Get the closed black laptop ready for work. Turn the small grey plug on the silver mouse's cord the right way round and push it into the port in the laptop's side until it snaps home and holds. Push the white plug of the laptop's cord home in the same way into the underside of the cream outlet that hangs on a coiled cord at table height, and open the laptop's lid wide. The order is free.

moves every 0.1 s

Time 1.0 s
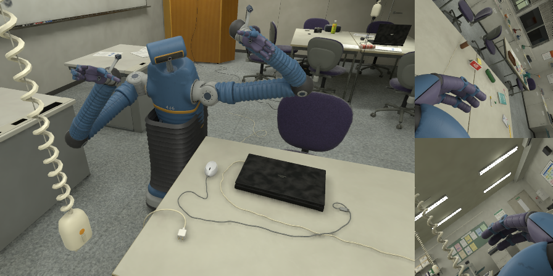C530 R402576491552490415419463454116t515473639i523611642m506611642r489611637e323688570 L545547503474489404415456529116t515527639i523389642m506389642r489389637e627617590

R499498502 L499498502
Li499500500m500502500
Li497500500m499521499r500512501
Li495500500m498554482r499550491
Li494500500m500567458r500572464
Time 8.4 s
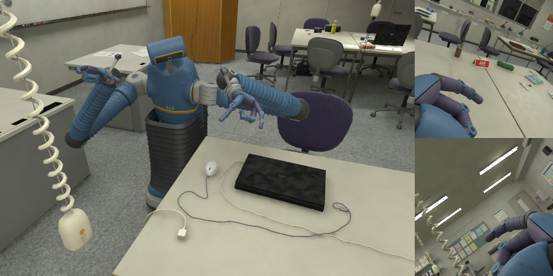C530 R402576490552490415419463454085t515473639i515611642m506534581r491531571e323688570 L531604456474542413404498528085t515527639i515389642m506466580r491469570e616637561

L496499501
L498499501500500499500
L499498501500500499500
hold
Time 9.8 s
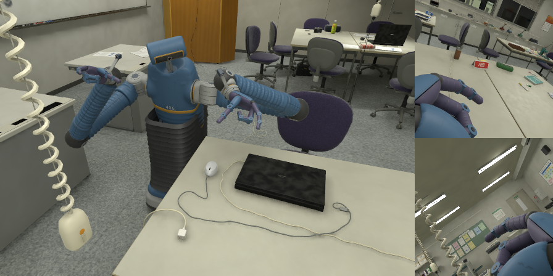C530 R403577490551492415419464454083t515474639i515609642m506534581r491531571e324687570 L528606455475544414404500528083t515526639i515391642m506466580r491469570e615637559

R505507497510505500500t500509502i500491500 L476523488506498498500t500491502i500510500
R506510496513507500500t500511502i500490500 L470529485508498498500t500489502i500510500
R508510496514507500500t500510503i500490500e512484487 L467532484508498498500t500490503i500510500e476500470
R508511496514507501500t500510502i500489500e511482488 L467533484508498498500t500490502i500510500
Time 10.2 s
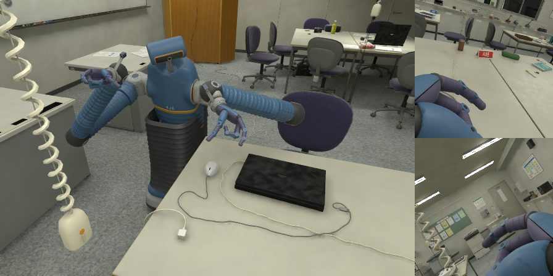C530 R405583487543509410414473456063t515487643i515596642m506534581r491531571e328682565 L515620448479554418403500525063t515513643i515404642m506466580r491469570e606637548

R508511496515507501500t500511500i500489500e505475490 L467532484508498498500t500489500i500511500
R508510495515507500500t500511499i500489500e499468492 L467533483509498498500t500489499i500511500
R507510495514507500500i500490500e496464494 L467532483509498498500i500511500
R507511495515507501500t500502500i500495500e497465494 L467533483508498498500t500498500i500505500e470501473
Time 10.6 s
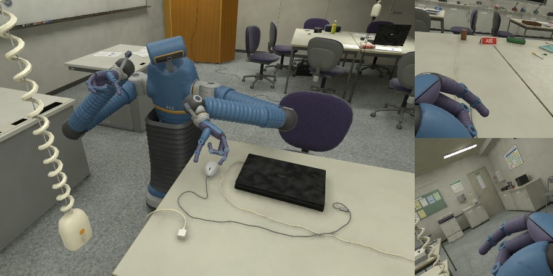C530 R408590485533528410410482461047t515496646i515582642m506534581r491531571e328668561 L501636441483565426402500522047t515504646i515418642m506466580r491469570e594638536

R507511495515506501500t500503498i500495500e500465494 L467533483508498498500t500497498i500505500e471489477
R508510495515506500500t500505498i500496500e503466495 L468532483508498498500t500495498i500504500e470484477
R508510495515507500500t500505500i500496500e505467495 L468531484508498498500t500495500e469484479
R509510494514507501500t500504500e504464496 L470531484507498499500t500496500e469492479
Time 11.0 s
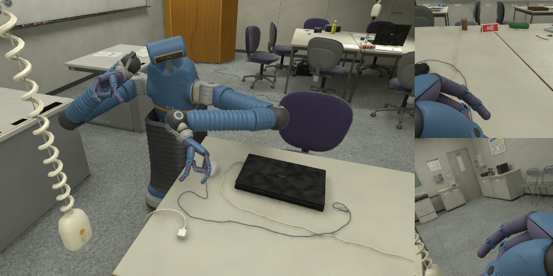C530 R412596482525547415406490467039t515502643i515577642m506534580r491531571e329653559 L488652434488573433402500519039t515498643i515423642m506466580r491469570e581632526

R509511494514506501500t500501500e494447503 L478531484505499499500t500499500i500501500
R508511493515506500500t499504501i500495499m500500498r500501498e487429511 L486530484504500499500t499496501i500505499m500500498r500500498
R506508495515507500500t499501500i499500500m501500500r500501500e491426514 L492526486t499499500i499500500m500501500r500500501
R506509495515507500500t500503501i500499500e501438511 L496525487t500498500i500501500r500500501
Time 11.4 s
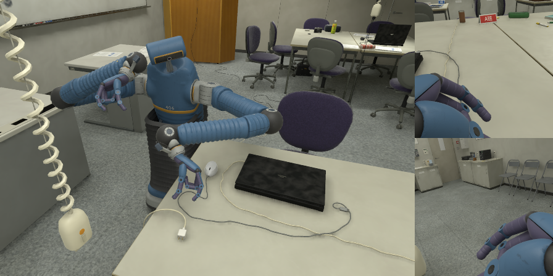C530 R415602479516564425403495475036t515504644i515575642m507535580r491532570e326625563 L482665427489577437402500518036t515496643i515425642m506465580r491469570e573634521

R507511494515506500500t500501500i500503501m500499501r500499501e508450507 L497528486t500498500i500497501m500500501r500500501
R506512492514506500500i500501500e513459505 L497527486
R505508494512505500500i500501500e513470503 L497520489i500499500
R504505497509504500500e512480501 L498514493m500501500
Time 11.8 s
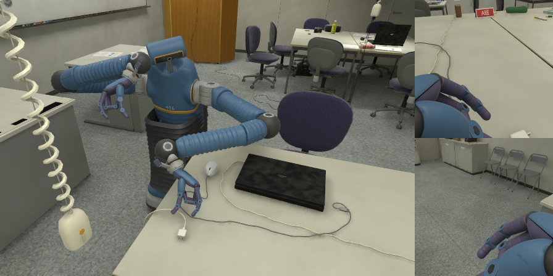C530 R417609476510577438401499484036t516505644i515577642m506535580r491531571e330606565 L481677421489577437402500518036t516495644i515423642m506465580r491469571e570639519

R501500500 L498506497
L499498500
hold
hold
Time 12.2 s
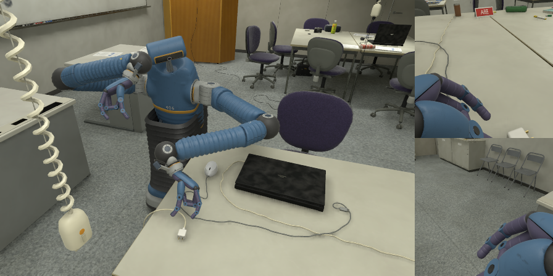C530 R417609476509579439401500485036t516505644i515577642m506535580r491531571e332603566 L481678420489577437402500518036t516495644i515423642m506465580r491469571e570639519

hold
R500498501
R500497502 L500497501
L500497501
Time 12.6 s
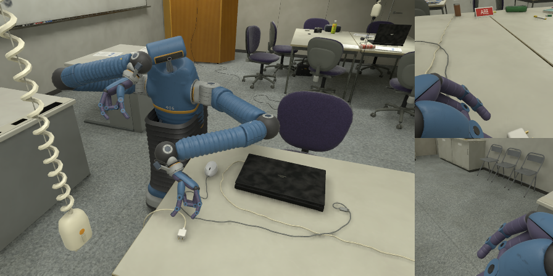C530 R417609476509579439401500484036t516505644i515577642m506535580r491531571e332603566 L481678420489577437402500518036t516495644i515423642m506465580r491469571e570639519

R499497502
hold
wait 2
L500501498t499497500i500503500
L499504495t499495500i500505500
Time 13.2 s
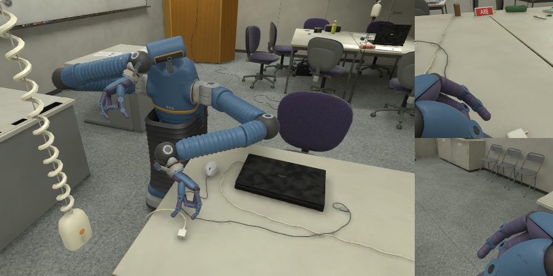C530 R417608476509579439401500484036t516505644i515577642m506535580r491531571e332603566 L481679419489577437402500518034t516493644i515425642m506465580r491469571e569639519

L499508492i500505500
L499511489t499495500i500504500
L498511489t499496500i500504499m500501499r500500499
L498510490500501500500t499499500i500501500m500501500r500499500
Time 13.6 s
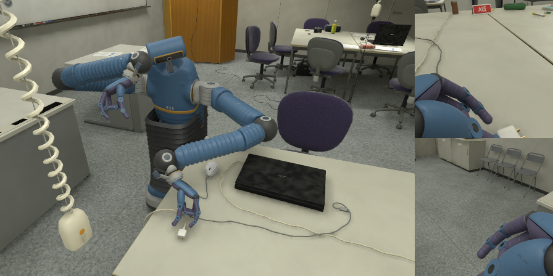C530 R417609476509579439401500484036t516505644i515577642m506535580r491531571e332603566 L481684414489577437402500518026t516488644i515431642m506465580r491469570e567642517

L499509492t499498500i500502500r500499500
L499508493t499499500i500499501r500500501
L498506494
L498505495t499498500i500501500r500501500
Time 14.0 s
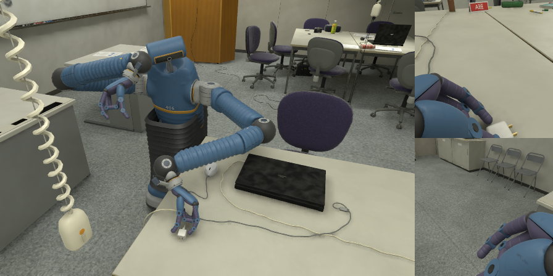C530 R417609476509579439401500484036t516505644i515577642m506535580r491531571e332603566 L480688411488577437402500519026t516489644i515430643m506465580r491468571e565643516

L499503497t499495500i500506500
L499501499
R500498502 L499499500t499495500i500505500
Lt499495500i500506500
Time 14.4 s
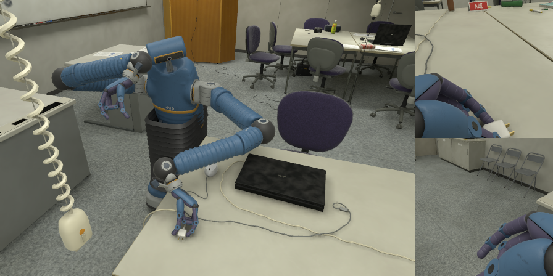C530 R417609476509579439401500484036t516505644i515577642m506535580r491531571e332603566 L480689410488577437402500519020t516485644i515436643m506465580r491469571e565644516

Lt499497501i500504499
Lt499490501i501510496m501501497r500499497
Lt500483501i502516494m501500496r500500496
Lt500480500i502517493r500500496
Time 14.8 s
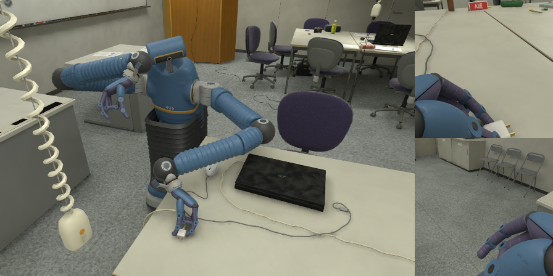C530 R417609476509579439401500484036t516505644i515577642m506535580r491531571e332603566 L480689410488577437402500519017t516483645i515438642m506464579r491468568e564644516

Lt499489500i501510497m500500496r500499496
Lt498492500m500500496r500499496
Lr500499496
Lt499492500m500500496r500499497
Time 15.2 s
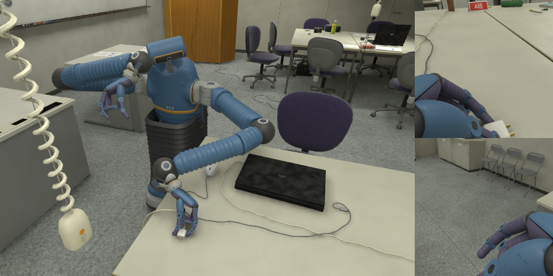C530 R417609476509579439401500484036t516505644i515577642m506535580r491531571e332603566 L480689410488577437402500519017t516482645i516437642m506464576r491467562e564644516

Lm500500496r500499497
Lr500499497
Lm501500496r500499497
hold
L500496501m501500496r500498499
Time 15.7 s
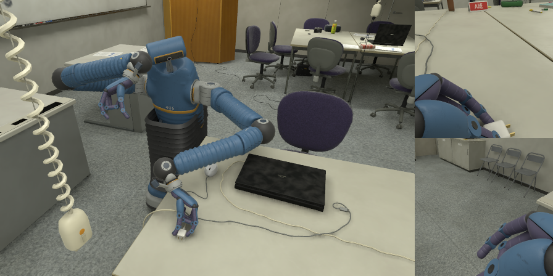C530 R417609476509579439401500484036t516505644i515577642m506535580r491531571e332603566 L480689410488577437402500519018t516483645i516437642m507463572r491466558e564644516

L499492501
L495488505500497500500
L487488511499492500500m500500496
L480491517499487500500e473494488
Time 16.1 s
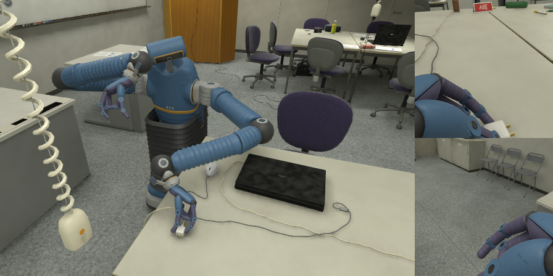C530 R417608476509579439401500484036t516505644i515577642m506535580r491531571e332602566 L478686412491576436401500513018t516482645i515437642m507463571r491464558e562643515

L474495522500484500500t500490500i501511496e464485485
R499498501 L472497523500482500500t500487500i501514495m500500497e459480485
L472499524501482500500t500485500i501516494e456479486
L477499520500485500500t500483501i501519493e461482489
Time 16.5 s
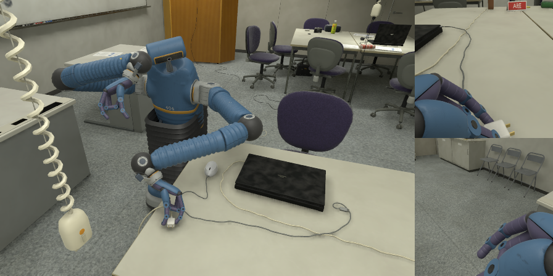C530 R417608476509579439401500484036t516505644i515577642m506535580r491531571e332603566 L468686421507576436401500488017t516482644i515437642m506462569r491464558e547634509

L484502514500489500500t500480501i502521492m501501497e471494492
L492506507501494500500t501483500i503519493e482500495
L497507503t500487500i503517494e489499497
R500498502 L499503502t500494500i501509497m500500499e493499498
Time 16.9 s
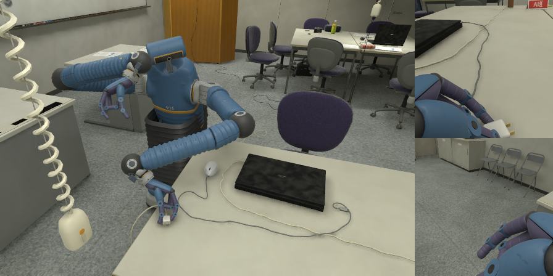C530 R417609476509579439401500484036t516505644i515577642m506535580r491531571e332603566 L464689425514576437402500478015t516480645i516437642m507463568r491464558e539631508

L499500502500500500500t499500500i499500500m499500500e494496499
L499498501e494496499
R499498501 Lt499500500i499500500
Li499500499m501500500
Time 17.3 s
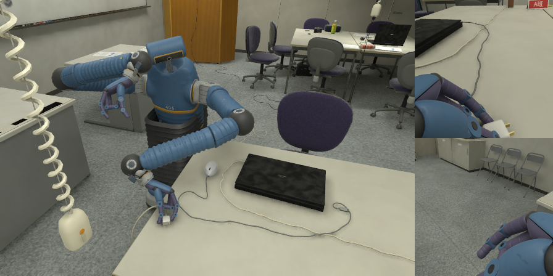C530 R417608476509579439401500484036t516505644i515577642m506535580r491531571e332602566 L464689425514576437402500478018t516482645i514435643m506463568r491464558e539629508

Lt500501500i499499499
Lt500505500i500495499r500500501
Lt499511499i500490500m500503504r500502506
Lt498516498i501487500m500501504r500504508
